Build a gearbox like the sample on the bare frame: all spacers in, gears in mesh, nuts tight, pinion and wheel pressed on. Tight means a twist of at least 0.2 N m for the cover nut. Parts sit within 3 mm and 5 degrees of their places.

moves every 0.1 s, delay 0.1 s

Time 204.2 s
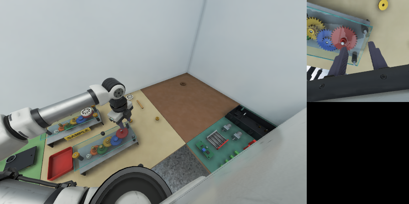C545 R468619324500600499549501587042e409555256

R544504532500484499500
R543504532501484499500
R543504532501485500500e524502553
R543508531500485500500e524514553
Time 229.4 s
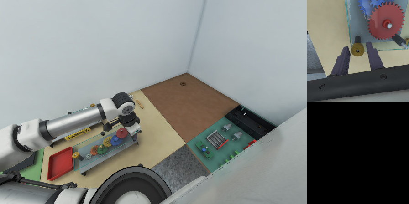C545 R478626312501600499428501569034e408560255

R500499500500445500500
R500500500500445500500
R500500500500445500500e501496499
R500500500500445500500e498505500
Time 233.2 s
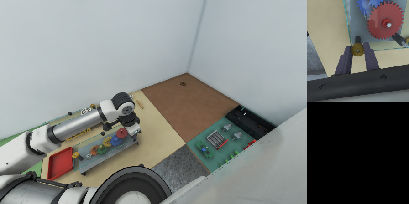C545 R478626312500600499438501578024e406574257

R500500500500556500500
R500500500500556500500
R500500500500555500500e500499500
R500500499500555500500e500494498
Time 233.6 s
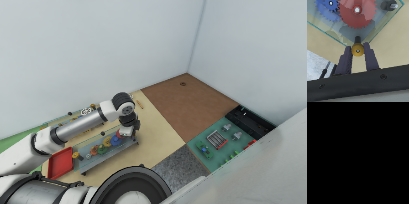C545 R478626312500600499526501597024e406579258

R500500499500555500500
R500500499500555499500
R500500499500555500500e500495498
R500500499500555500500
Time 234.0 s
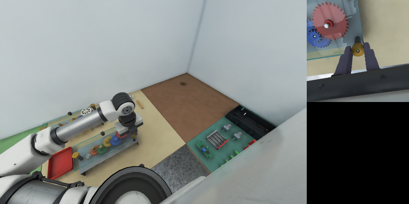C545 R478626312500600499588500547024e406579258

R500500499500555500500e501502501
R500499499500556500500
R500499499500556500500
R500499499499551500514
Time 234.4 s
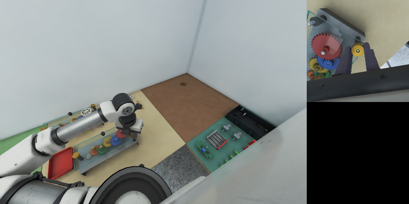C545 R478627312500600500597499477024e406580258

R500499499500532500510
R499499499500512500500
hold
hold
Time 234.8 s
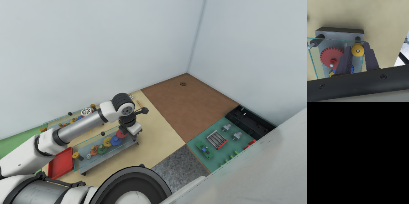C545 R478626312500600499575499433030e406583259

R500500500
hold
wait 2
R500500500500477500500
R500500500500454500500
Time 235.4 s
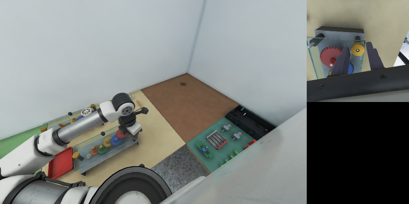C545 R478626312500600499575499434034e406583259

R500500500500446500500
R500500500500445500500
R500500500500445500500
R500500500500445500500
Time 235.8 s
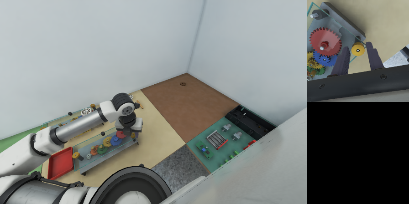C545 R478626312500600499600500491034e406578258

R500500500500445500500
R500500500500445500500
R500500500500445500500
R500499500500445500500
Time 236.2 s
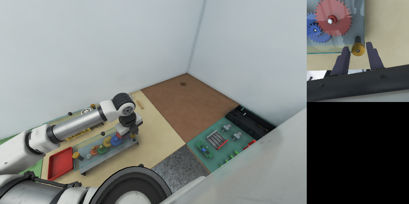C545 R478626312500600499567501574034e406571257

R500499500500445499500
R500500500500445500500
R500500500500445500500
R500500500501445500500
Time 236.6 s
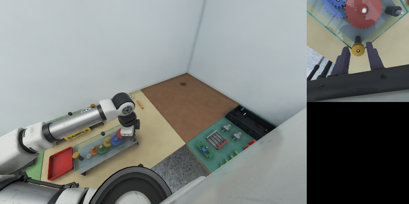C545 R478626312500600499491501600034e407565256

R500500500501445500500
R500500500500445500500
R500500501500445500500e503486498
R500500501500445500500
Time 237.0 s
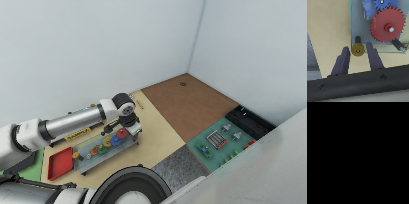C545 R478626312500600499428501569034e409557255

R500500500500445500500
R500499499500444500500e502493498
R500500500500444500500e499502499
R500500500500445500500
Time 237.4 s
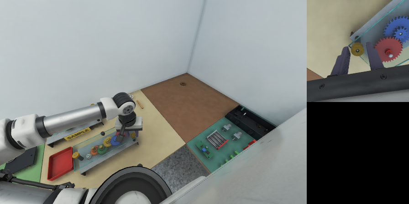C545 R478626312500600499401500483034e410552254

R500500500500445500500e499501500
R500500500500445500500e499503500
R500500500500445500500e501498500
R500500500500445500500e500501500
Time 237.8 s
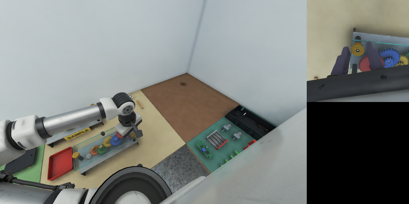C545 R478626312501600499437500422034e410552254

R501500500500445500500e500499500
R500500500500449500500
R500500500500468500500
R500500500500488500500
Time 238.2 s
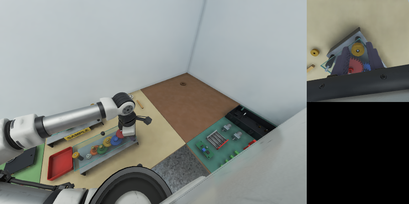C545 R478626312501600499522499402034e411550254

hold
R500500500500500500466
hold
hold
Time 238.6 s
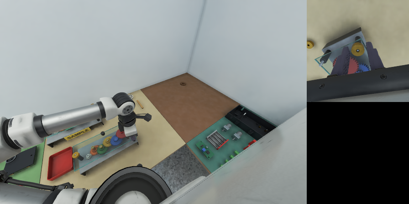C545 R478626312501600499532499405034e411548253

hold
hold
hold
R500500500500523500500
R500500500500545500500e494518503
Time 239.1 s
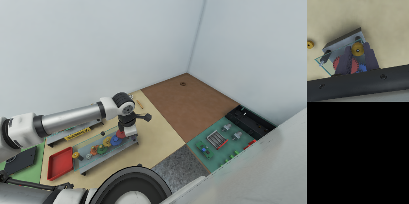C545 R478626312501600499532499405024e411548253

R500500500500553500500
R500500500500554500500
R500500500500554500500e496518503
R500500500500554500500
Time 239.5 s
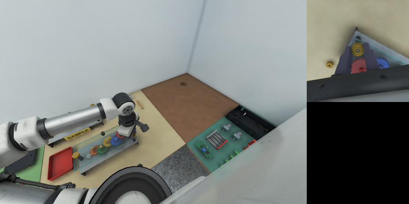C545 R478626312501600499471499404024e409556254

R500500500500554500500
R500500500500554500500e496519503
R500500500500554500500
R500500500500554500500
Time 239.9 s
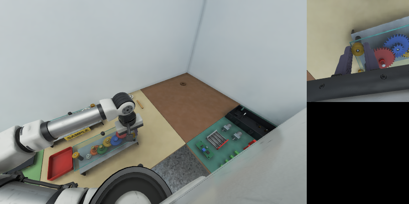C545 R478626312501600499411500455024e407564256

R500500500500554500500
R500500499500554500500
R500500499500555500500e498518502
R500500499500555500500
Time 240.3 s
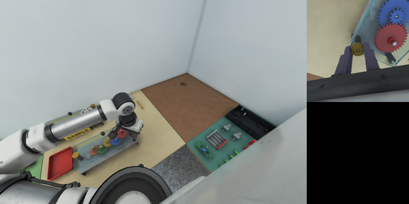C545 R478626312500600499410501543024e406570257

R500500499500554500500
R500500499500554500500
R500500499500554500500
R500500499500554500500
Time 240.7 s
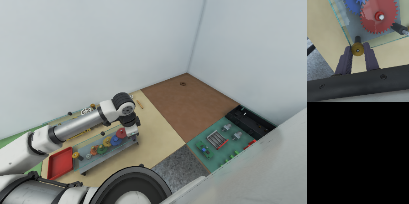C545 R478626312500600499469501595024e406576258

R500500499500554500500e501502501
R500500500500554500500e500495499
R500500499500554500500
R500500499500554500500
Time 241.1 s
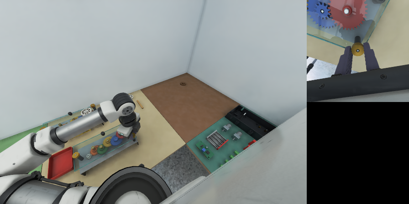C545 R478626312500600499547500588024e406578258

R500499499500554500500e500506500
R500499500500552500500e499491497
R500499500500539500500
R500499500500524500500
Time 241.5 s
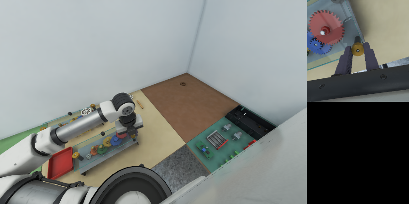C545 R478626312500600500596500528024e406578258

R500499500500517500500
R500499499500515500500
R500499500500515500500
R500499500500515500500
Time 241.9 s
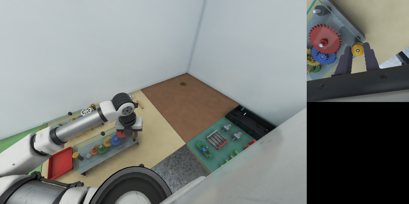C545 R478626312500600500600500498024e406579258

R500499500500515500500
R500499499500515500500
R500499499500512500500
R500499499499508500500
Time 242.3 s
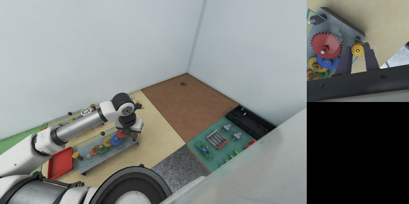C545 R478626312500600500597499477024e406580258

R500499500499506500500
R500500500500499500500
hold
hold
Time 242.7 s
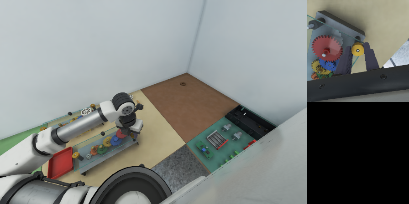C545 R478626312500600499596499471024e406580259

hold
hold
R500500500500499500515
R500500500500499500510
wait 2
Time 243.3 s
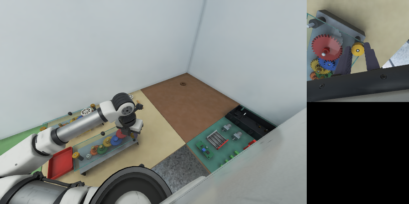C545 R478626312501600499596499472032e406580258

hold
hold
hold
hold
R500487502
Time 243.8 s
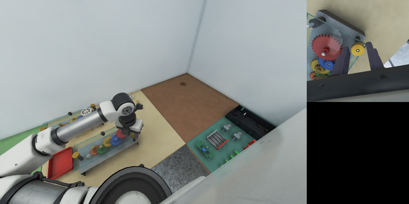C545 R478626312501600499596499473034e406580258

R498475506500498500500e501476502
R492477522500494500500e503467506
R487486539500491500508e505475516
R484494549500490500500
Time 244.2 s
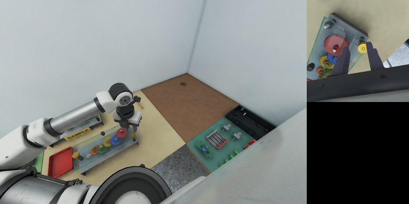C545 R475618319500600499598500478034e406572260

R483500551501489500500
R483509549501489500500
R484518546500489500500
R487532537500490500500
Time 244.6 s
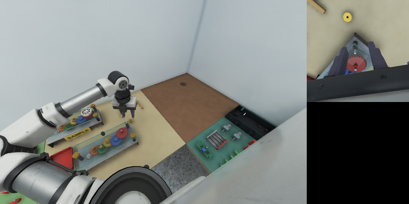C545 R469620340501600499600499494042e409569271

R490542527501490501500
R494543516501491501500
R497539508501492500500
R499530502501495500500
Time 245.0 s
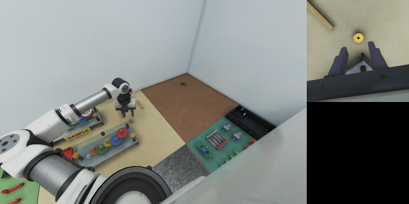C545 R465636350500600499600500508042e411576278

R500520500500497500500
R500510500
hold
hold
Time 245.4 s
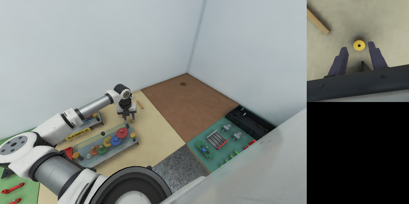C545 R465644350501600499599500512042e411581278

hold
R502506500
R503511500
R502513500
R500511500
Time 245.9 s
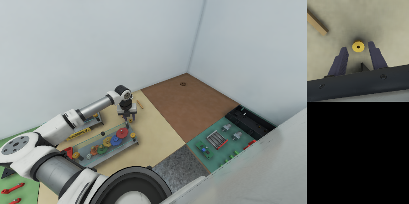C545 R465645350501600499599499512042e411582278

R500508500
R500505500
hold
hold
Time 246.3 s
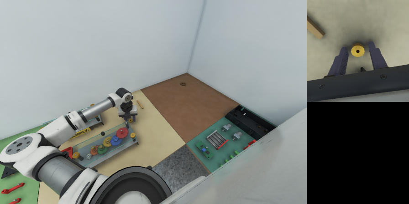C545 R466650350501600499599499512042e411584279

R500500500500500500460
R500500500500500500460
R500500500500500500460
R500500500500500500468
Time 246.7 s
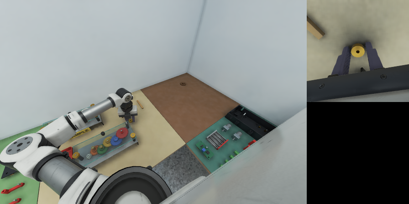C545 R466650350501600499599499512032e411584279

hold
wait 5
R500489500500494500500
R500478500500485500500
R500473499500474500500
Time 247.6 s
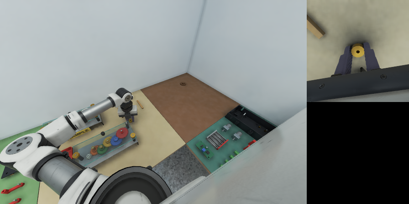C545 R466648350501600499599499516025e411583278

R500473498500466500500
R500474497500462500500e499490497
R500473496500461500500
R500474494500461500500
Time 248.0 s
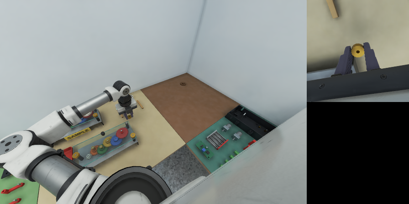C545 R466637350500600500581500558025e411577278

R501475492500461500500
R501476490500461500500
R500477487500460500500
R500480484500460499500
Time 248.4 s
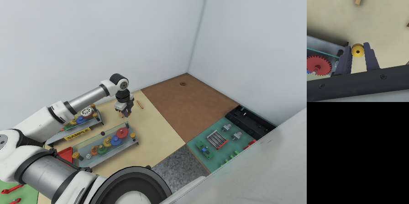C545 R466626346500600500535500594025e410570275

R500482481500461499500
R501484479500461500500
R500486479500461500500
R500496481500460500500
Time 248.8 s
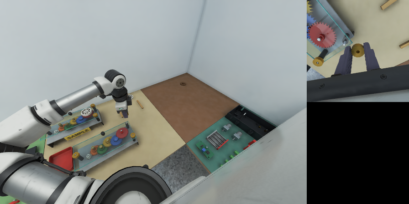C545 R466618338500600500477500597025e409563268

R500508485499462499500
R500515491499472499500
R499515497500483500500
R500509500500492500500
